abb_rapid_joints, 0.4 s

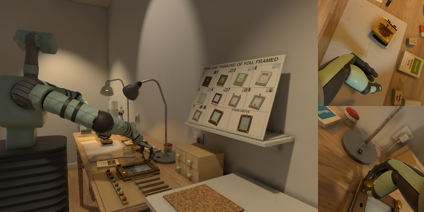R joints 64 36 -73 78 52 -75 101, 589 -133 46, -1 0 -100, 98 -17 -1, 17, tips 10 25 104, 20 52 104, 4 57 105. L joints 62 67 -87 129 54 -88 -86, 447 242 112, 90 -15 -42, 33 -41 85, 13, tips 10 -16 105, 17 -43 105, 3 -42 105. Torso joints 270. Base. Camera 198 -1168 445, 41 91 -9, 91 -41 -1
T_ROB_R: MoveAbsJ [63.5,35.8,-73.5,78.4,52.1,-74.5,100.9], vmax, fine, tool0;
T_ROB_R: g_MoveTo 17.0;
T_ROB_R: Set_thumb [9.5,24.6,103.7];
T_ROB_R: Set_index [20.0,51.6,104.3];
T_ROB_R: Set_middle [3.6,56.8,105.0];
T_ROB_L: MoveAbsJ [61.7,67.2,-86.9,128.5,53.9,-88.2,-85.8], vmax, fine, tool0;
T_ROB_L: g_MoveTo 13.5;
T_ROB_L: Set_thumb [10.0,-16.3,105.0];
T_ROB_L: Set_index [17.2,-43.1,105.5];
T_ROB_L: Set_middle [2.7,-41.6,104.8];
Set_torso [269.7];
Set_base [0.0,0.0,0.0];

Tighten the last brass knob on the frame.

T_ROB_R: MoveAbsJ [64.6,41.5,-74.5,81.8,54.6,-59.9,78.6], vmax, fine, tool0;
T_ROB_R: g_MoveTo 29.1;
T_ROB_R: Set_thumb [11.8,18.0,103.8];
T_ROB_R: Set_index [18.8,59.8,104.4];
T_ROB_R: Set_middle [3.6,62.3,105.0];
T_ROB_L: MoveAbsJ [61.7,67.2,-86.9,128.5,53.9,-88.2,-85.9], vmax, fine, tool0;
T_ROB_L: g_MoveTo 13.2;
T_ROB_L: Set_thumb [10.0,-16.1,105.0];
T_ROB_L: Set_index [17.2,-42.4,105.2];
T_ROB_L: Set_middle [3.1,-41.0,104.6];
Set_base [0.0,0.1,0.0];
